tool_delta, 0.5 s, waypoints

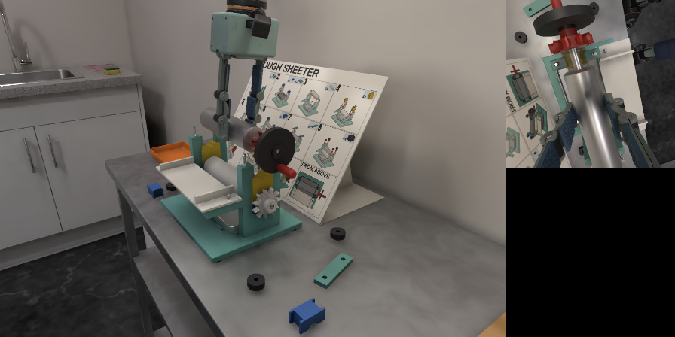R -32 180 599, -11 99 -6, -83 -13 -54, 42. Base. Camera 1171, -1 40 92, 100 2 0

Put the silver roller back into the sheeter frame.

R501496532500501500491 B500500500
